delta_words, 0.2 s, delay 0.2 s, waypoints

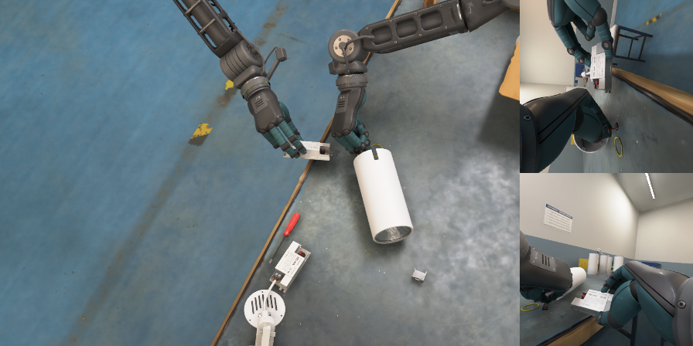R -18 1309 801, 56 67 -49, -5 -56 -83, 34, tips 15 22 124, 24 71 125, 7 71 125, -10 43 56. L 123 1333 793, 53 70 -48, 62 6 78, 0, tips 12 -43 124, 17 -52 125, 6 -44 68, -10 -41 60. Base. Camera 1352, -7 87 49, 100 8 0

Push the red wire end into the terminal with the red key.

R right 0 close 15t503528491i498486496m499488496r500499500 L right 0 ccw 1 tipleft 1t504491496i502511496m500500498r500499497 B500500500
